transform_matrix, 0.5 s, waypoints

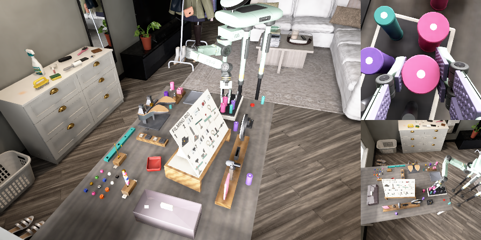R 540 498 103, 28 41 -87, 83 -56 0, 36. Base. Camera 1404 1653 1063, -31 -72 -62, -90 44 -6
matrix: 0.486 0.828 0.279 0.540 0.719 -0.560 0.412 0.498 0.497 0.000 -0.868 0.103; gripper: 0.036
base: 0.000 0.000 0.000

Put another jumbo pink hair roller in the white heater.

matrix: 0.487 0.828 0.276 0.539 0.719 -0.560 0.411 0.498 0.495 -0.002 -0.869 0.084; gripper: 0.028
